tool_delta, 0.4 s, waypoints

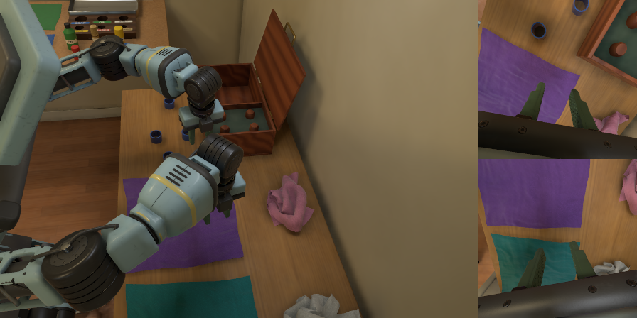R 1 751 491, -1 100 -1, 91 1 42, 40. L -57 771 767, -5 99 11, 91 0 41, 40. Base. Camera 959, 5 74 67, 100 -7 0

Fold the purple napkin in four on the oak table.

R492555650500500525500 L473554628498502525500 B500500500
